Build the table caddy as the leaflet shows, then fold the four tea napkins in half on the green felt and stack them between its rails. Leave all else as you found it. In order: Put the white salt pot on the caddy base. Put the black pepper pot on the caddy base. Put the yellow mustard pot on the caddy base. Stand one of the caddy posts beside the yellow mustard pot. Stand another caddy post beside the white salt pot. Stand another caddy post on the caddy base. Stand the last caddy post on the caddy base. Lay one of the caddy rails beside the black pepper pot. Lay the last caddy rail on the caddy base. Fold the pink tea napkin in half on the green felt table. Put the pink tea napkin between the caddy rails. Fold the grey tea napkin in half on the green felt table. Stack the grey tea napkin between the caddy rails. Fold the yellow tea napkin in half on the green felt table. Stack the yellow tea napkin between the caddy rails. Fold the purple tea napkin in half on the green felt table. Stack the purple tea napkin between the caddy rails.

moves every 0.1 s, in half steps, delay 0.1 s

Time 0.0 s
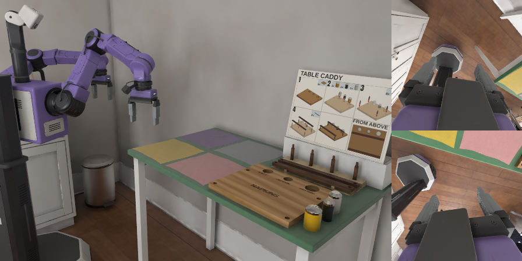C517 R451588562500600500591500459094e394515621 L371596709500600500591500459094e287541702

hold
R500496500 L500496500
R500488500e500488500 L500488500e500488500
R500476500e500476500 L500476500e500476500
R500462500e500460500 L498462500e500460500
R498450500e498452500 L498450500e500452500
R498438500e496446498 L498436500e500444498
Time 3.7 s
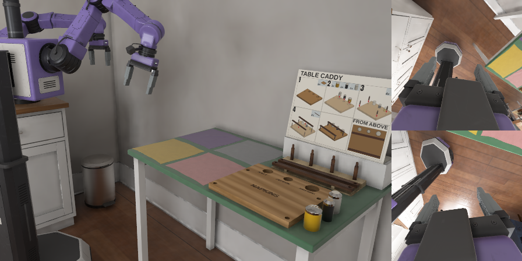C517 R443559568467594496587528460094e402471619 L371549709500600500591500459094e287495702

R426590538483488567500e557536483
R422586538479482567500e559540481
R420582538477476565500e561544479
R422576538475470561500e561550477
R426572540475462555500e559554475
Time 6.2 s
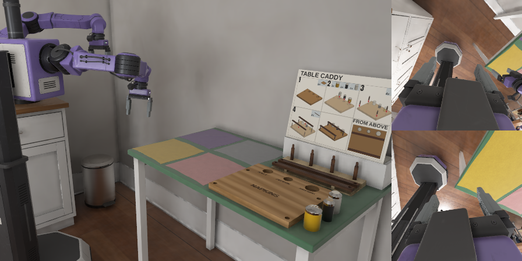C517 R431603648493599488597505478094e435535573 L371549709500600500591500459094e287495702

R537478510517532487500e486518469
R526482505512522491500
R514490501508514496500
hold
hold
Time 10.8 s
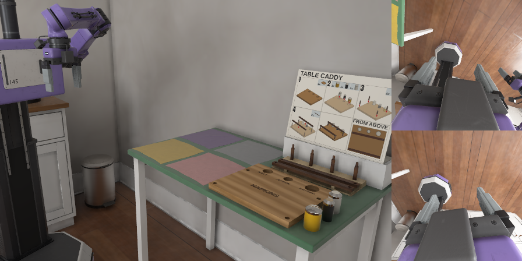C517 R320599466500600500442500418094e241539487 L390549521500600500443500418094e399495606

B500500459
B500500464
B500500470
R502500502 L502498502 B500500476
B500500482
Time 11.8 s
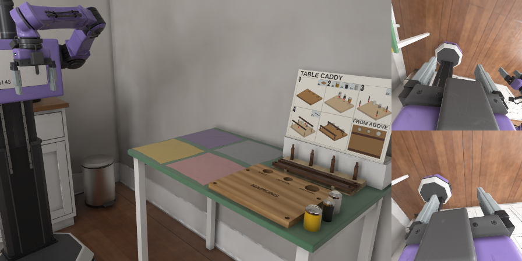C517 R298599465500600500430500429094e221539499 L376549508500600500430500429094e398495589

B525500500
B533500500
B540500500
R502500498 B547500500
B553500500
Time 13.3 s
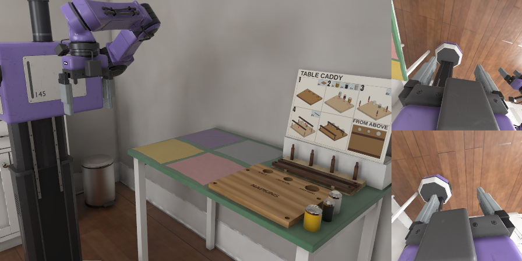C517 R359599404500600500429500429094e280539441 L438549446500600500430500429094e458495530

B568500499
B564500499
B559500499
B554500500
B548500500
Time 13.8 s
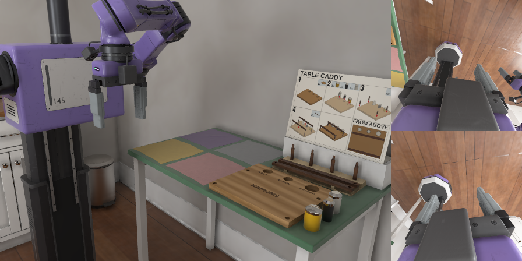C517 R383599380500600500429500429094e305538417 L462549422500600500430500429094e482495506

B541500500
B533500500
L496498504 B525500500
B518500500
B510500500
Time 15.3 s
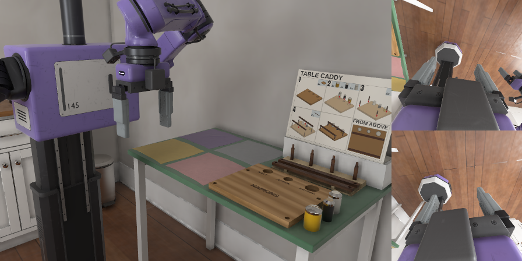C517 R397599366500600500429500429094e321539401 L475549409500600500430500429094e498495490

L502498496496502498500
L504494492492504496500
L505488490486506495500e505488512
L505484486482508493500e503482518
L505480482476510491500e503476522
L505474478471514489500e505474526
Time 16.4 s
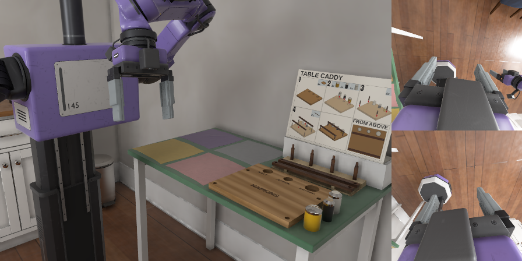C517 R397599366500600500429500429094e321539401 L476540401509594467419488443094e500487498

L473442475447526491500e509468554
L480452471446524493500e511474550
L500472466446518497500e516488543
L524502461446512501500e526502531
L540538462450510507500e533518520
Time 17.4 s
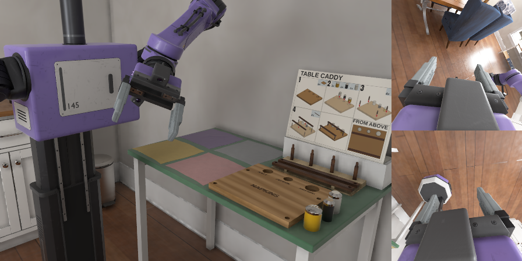C517 R397599366500600500429500429094e321538401 L478544390490552415410459486094e509486511

L458576576514536537500e529524521
L458552580522532537500e523514527
L464538584528528533500e518506529
L473536588535524526500e516504531
L483538591541520520500e514502531
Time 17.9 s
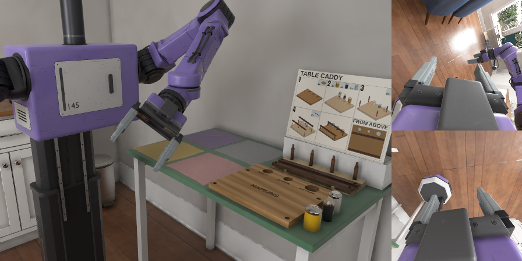C517 R397599366500600500429500429094e321539401 L470561406456552427422437502094e516492516

L497546596549514513500e514504531
L509552600552510507500e512504531
L523558603556504499500e512506531
L535560600556500491500e510504530
L547560598555494483500e509504528
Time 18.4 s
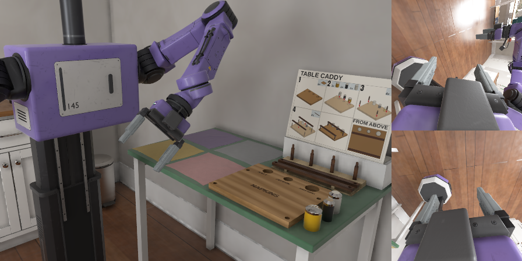C517 R397599366500600500429500429094e321539401 L469571427443568453429431487094e519493524

L559558591553490477500e509504526
L569554585549486473500e509506526
L574548578544482470500e507506524
L578542570538478468500e505504522
L577534562534476466500e505504520
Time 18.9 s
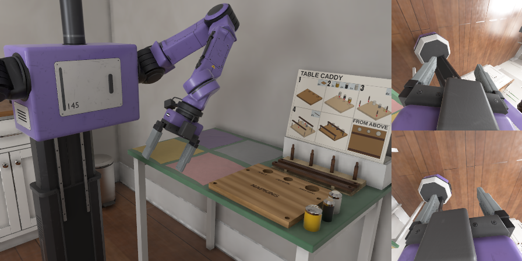C517 R397599366500600500429500429094e321538401 L481584448458588480422453458094e521494530

L577528554528476466500e505504518
L574522544522476467500e503504516
L568516536518478467500e503502514
L562512531515480471500e503502510
L551506525511482475500e502502508
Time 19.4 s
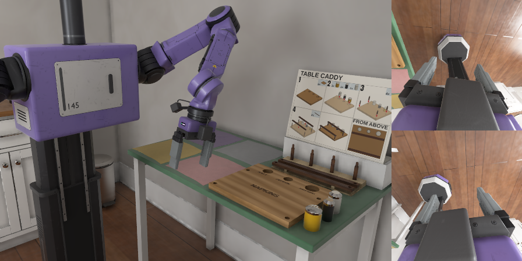C517 R397599366500600500429500429094e321539401 L498590460483598495424483438094e522496535

L543504520507484480500e500500508
L533502514505488484500e500502506
L524502509503492488500e500502504
L514500505502496492500
hold
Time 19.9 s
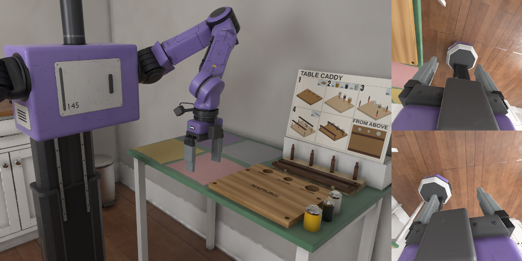C517 R397599366500600500429500429094e321539401 L507591464498600500430498429094e523496537

hold
hold
hold
B501500503
B503500508
B505500516
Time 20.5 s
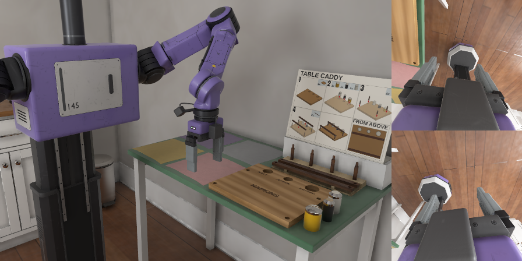C517 R397599366500600500429500429094e321539401 L508591465500600500430500428094e523496537

B507500524
R504500500 B510500532
B512500539
B514501545
R502500500 L502500502 B516501551
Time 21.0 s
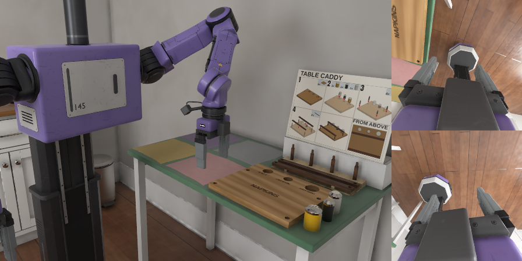C517 R413599363500600500436500423094e334539391 L514591472500600500437500422094e523496545

B518501557
B520501562
R502500502 B522501568
B523502572
L502502502 B524502577
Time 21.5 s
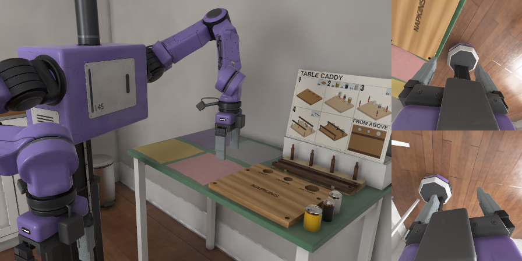C517 R451599363500600500454500411094e368538373 L527591490500600500455500411094e520496563

R502498502 B525502579
B527502581
B527502584
B528502587
B528502588
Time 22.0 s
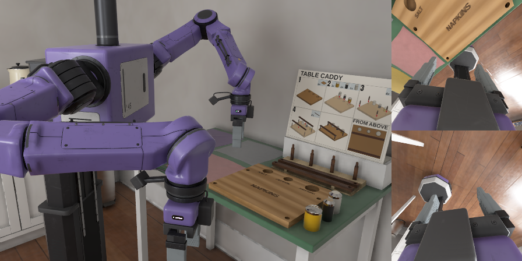C517 R502599375500600500481500402094e420538360 L538591518500600500482500402094e509496587

B528502588
R500500502 B527503588
B527503587
B527503584
B527502580
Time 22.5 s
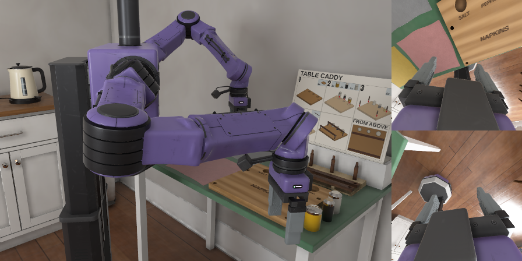C517 R551599404500600500514500401094e478538365 L539591552500600500515500401094e490496608

B526502579
B524502576
R498498500 B523502573
B522502568
B520502563
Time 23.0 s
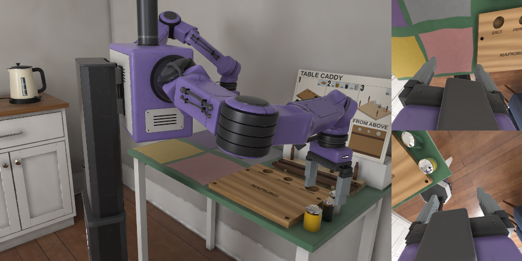C517 R585599442500600500541500409094e525538383 L532591581500600500542500409094e470496620

B518502557
L500498498 B516501550
R498500496 B514501544
B512501538
B510501533
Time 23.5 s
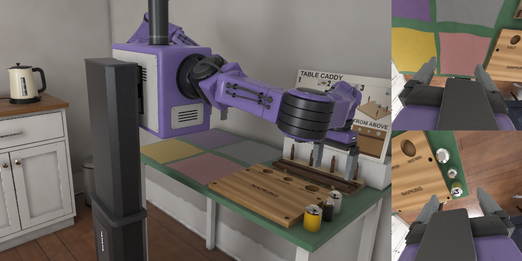C517 R601599474500600500558500419094e555538404 L522591599500600500559500419094e453496626

B508501525
L500500498 B505501518
R500500496 L502500498 B503501510
hold
hold
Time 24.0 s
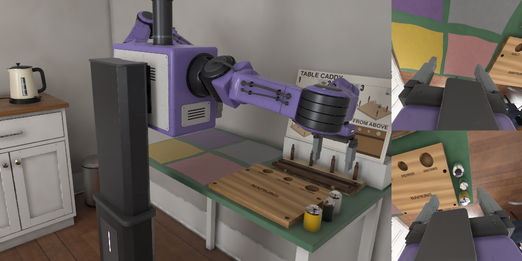C517 R606599488500600499565500424094e565538414 L517591606500600500565500424094e446496627

hold
hold
hold
R504508502500500500496 B500500500
R508518502500500500489
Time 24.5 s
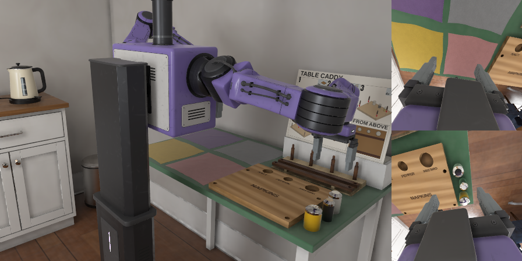C517 R606599487500600500565500424094e565539414 L517591606500600500566500424094e446496627

R514534503500498500500
R518544505500498500491
R522558507500498500500
R524566507500496500494
R522568507
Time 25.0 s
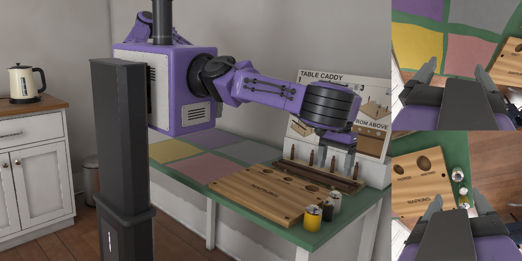C517 R609606488500600499565500424074e568536417 L517591606500600500566500424094e446496627

R520566505
R514562503
R510560503502500498500
R506556502
R502554500502500498497
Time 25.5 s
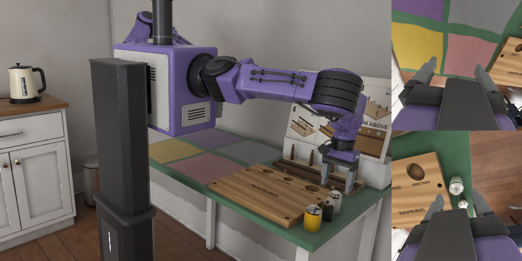C517 R613621489499600499567500425068e575531424 L517591606500600500565500424094e446496627

R500546500502500500497
R498540500
R498530500500500500500
R500522500
R500512500
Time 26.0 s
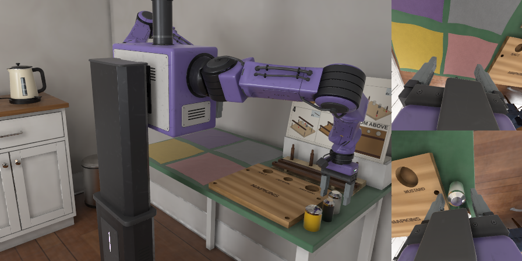C517 R613631489499600500567500425065e578530428 L517591606500600500565500424094e446496627

R500506500
hold
hold
R500500500500500500496
hold
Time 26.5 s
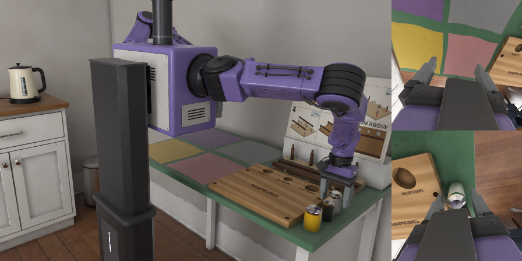C517 R613633489500600500567500425065e579530429 L517591606500600500566500424094e446496627

R500500500500500500496
R500498500500500500496
R500498500500500500496
R500498500500500500496
R500500500500500500496
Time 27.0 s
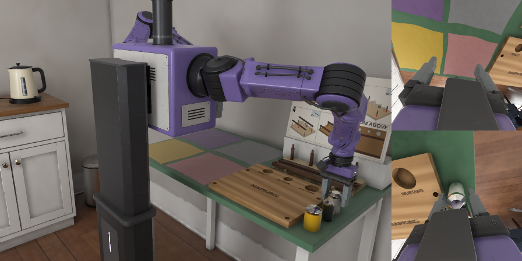C517 R613632489500600500567500425053e579530429 L517591606500600500566500424094e446496627

R500500500500500500496
R500500500500500500496
R500500500500500500496
R500500500500500500496
R498500500500500500496
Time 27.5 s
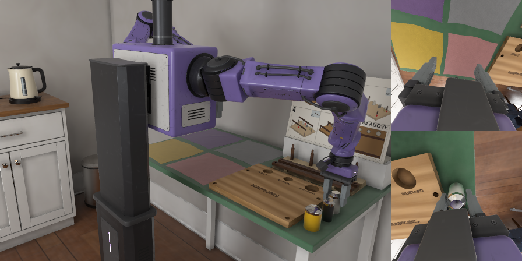C517 R613632489500600500567500425043e579530429 L517591606500600500565500424094e446496627

R498500500500500500496
R500500500500500500496
R500500500500500500496
hold
R500500500500500500496
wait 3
R500492500
R500482500
R500470500
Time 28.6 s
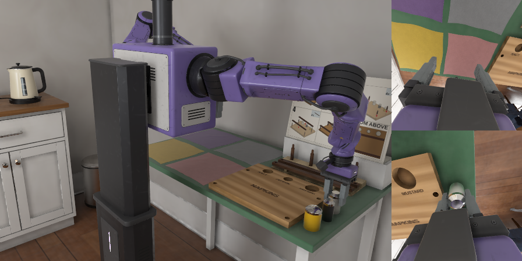C517 R613632489500600500567500425039e579530429 L517591606500600500565500424094e446496627

R498460502
R494452506
R491450515
R483456527
R476464541
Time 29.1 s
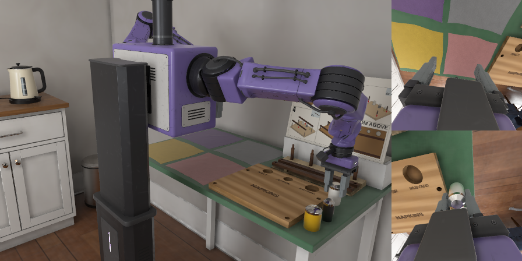C517 R613624490500600500567500425039e576530425 L517591606500600500565500424094e446496627

R467476558
R460486568
R452494579e535472556
R450498583
R448498585
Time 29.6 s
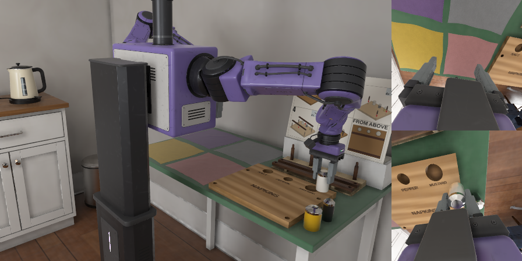C517 R606619502500600499567500425039e581525432 L517591606500600500566500424094e446496627

R450498585
R450498583
R450498583e524482581
R448498583e520486581
R450498585e516490585
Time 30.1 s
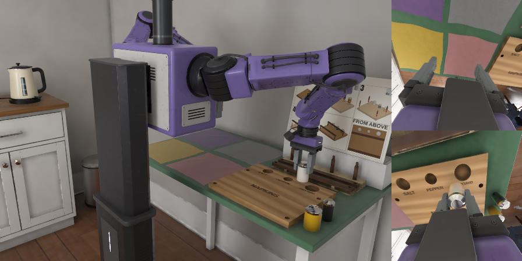C517 R595619520500600499567499425039e588520450 L517591606500600500566500424094e447496627

R450498585e513490587
R450500585e508494586
R448500585
R450500583
R454502577
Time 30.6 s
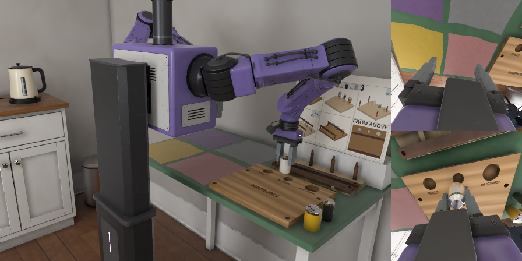C517 R584619539500600499567500425039e590518469 L517591606500600500565500424094e446496627

R460504568
R467512556e493508558
R472518544e494516546
R481522529
R489522517
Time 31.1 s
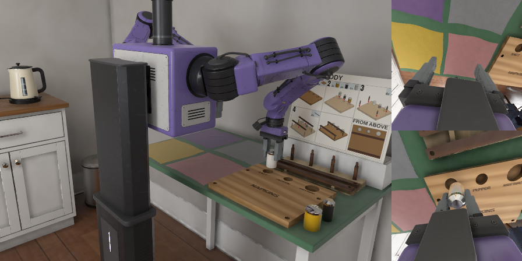C517 R575621553500600499567500425039e589518485 L517591606500600500565500424094e446496627

R496518506
R498516502
hold
hold
hold
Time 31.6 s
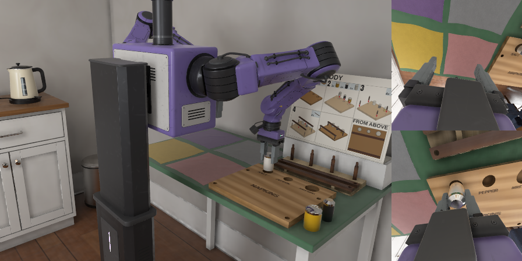C517 R573625555500600500567500425039e588521489 L517591606500600500565500424094e446496627

hold
R500500500
R498502500
R498506502
R498510502
R500512500
R498512500
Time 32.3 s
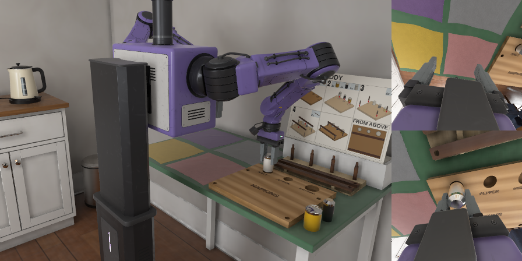C517 R573626556500600500567500425039e588521489 L517591606500600500566500424094e446496627

R500514500
R500514500
R500514500
R500512500
R500512500
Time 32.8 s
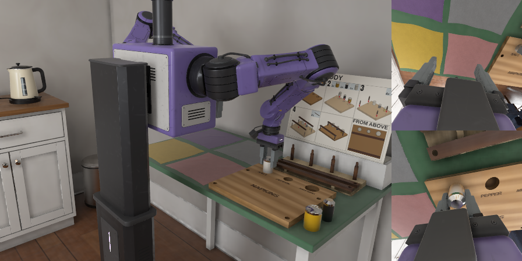C517 R573629556500600500567500425039e588523491 L517591606500600500565500424094e446496627

R500512500
R500514500
R498514500e502514498
R500500500
Re500500500
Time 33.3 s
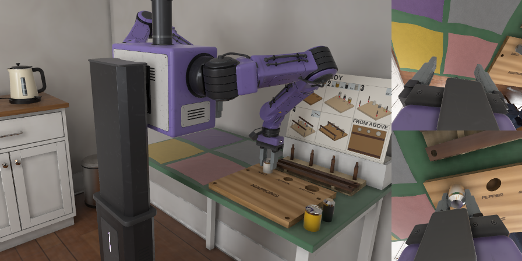C517 R573631556500600500567500425039e588524491 L517591606500600500565500424094e446496627

hold
hold
hold
hold
hold
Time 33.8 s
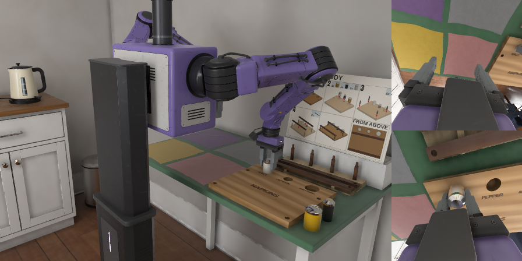C517 R573631556500600500567500425039e588524491 L517591606500600500566500424094e446496627

R500502500
R500504500
R500506500
hold
hold
hold
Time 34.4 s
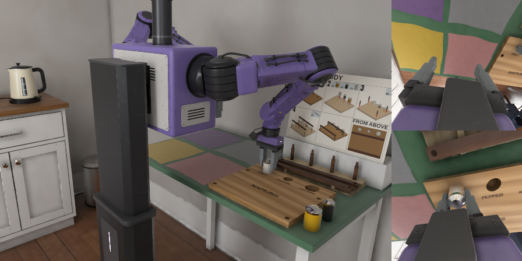C517 R573631556500600500567500425039e588524491 L517591606500600500565500424094e446496627

R500508500
hold
hold
R500506500
hold
hold
R500502500500500500521
R500504500
R500504500
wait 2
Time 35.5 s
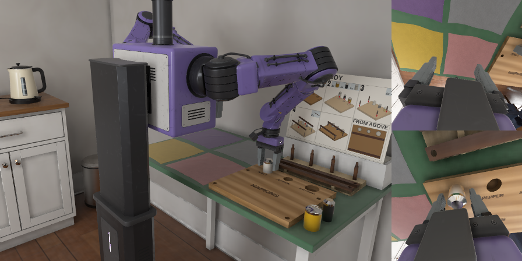C517 R573632556500600500567500425060e588524492 L517591606500600500565500424094e446496627

hold
R500492500
R500482500
R500470500
R498460498
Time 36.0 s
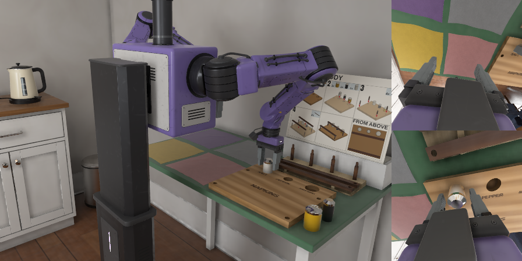C517 R573631556500600500567500425060e588524491 L517591606500600500566500424094e446496627

R500450498
R502444494e503470472
R505446486
R511452471500500500500
R518464455
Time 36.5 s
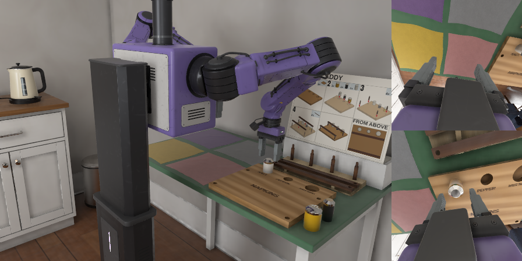C517 R573620555500600500567500425060e588517487 L517591606500600500566500424094e446496627

R523474441
R526486429e508494417
R530496418
R533500410
R535502408
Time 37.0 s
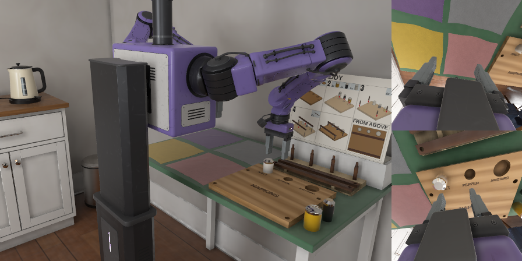C517 R578615542500600500567500425060e589514472 L517591606500600500566500424094e446496627

R535500408e489510398
R533500410e485520397
R533500410
R535502408
R535502408
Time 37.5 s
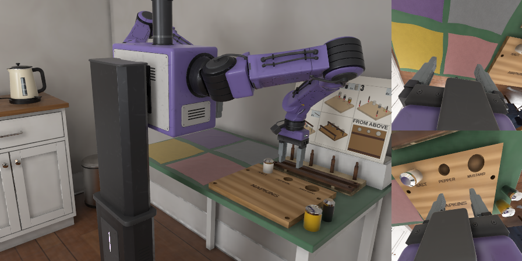C517 R586615522500600501567501425060e587517449 L517591606500600500565500424094e446496627

R535502408
R533500408
R535500408
R535500410
R535502410
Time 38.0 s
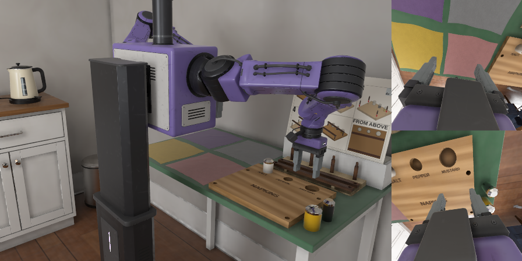C517 R594615502500600501567501425060e577527426 L517591606500600500565500424094e447496627

R533506410
R532508414
R528514424
R523520437
R518532453
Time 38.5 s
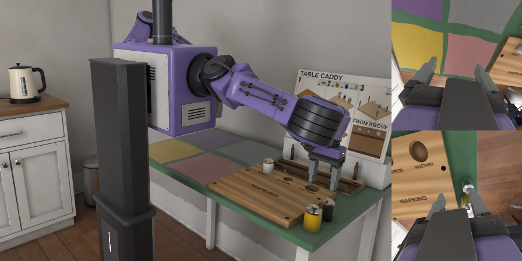C517 R601616484500600501567501426060e560545412 L517591606500600500566500424094e447496627

R514540467
R507550482
R504554492
R502552498
R502544500
